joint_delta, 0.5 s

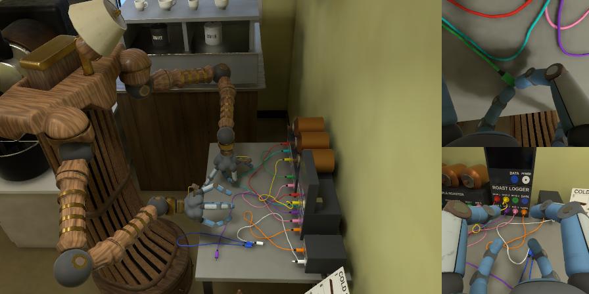R joints 64 80 -129 140 -35 -58 -124, 622 -110 203, 89 43 -17, 20 -69 -70, 77, tips 0 -48 179, 48 0 179, 0 48 178, -48 0 179. L joints 54 82 -111 125 70 -77 -145, 518 202 26, 1 0 -100, 77 -64 1, 6, tips 0 12 164, 145 0 158, 0 -14 164, -145 0 158. Torso joints 351. Base. Camera 950 -1030 1328, -27 72 -64, 95 31 -5

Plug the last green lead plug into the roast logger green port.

R500501501502501498499499t500500500i501500500m500500500r499500500 L371495555471535460586494t500474474i485500511m500537459r516500512 B500500500
